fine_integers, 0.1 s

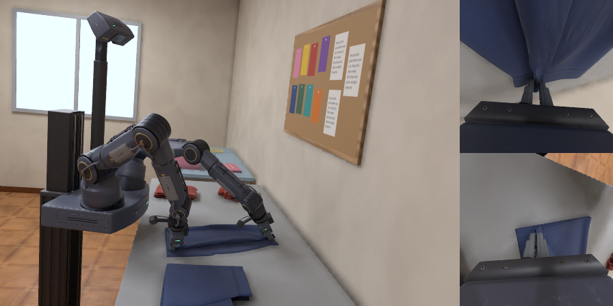R 338 -139 35, -18 47 -86, -30 81 50, 3. L 717 95 33, 42 48 -77, -31 87 38, 11. Base. Camera 595 -1512 642, -5 99 -16, 99 7 10
33791,-13939,3484,5198,-28996,-7824,317,71740,9505,3321,-2805,25452,6240,1144,0,0,0

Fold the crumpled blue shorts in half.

33853,-14530,4612,5199,-28981,-7816,3920,71853,8863,4374,-2799,25453,6241,3809,-23,9,-5
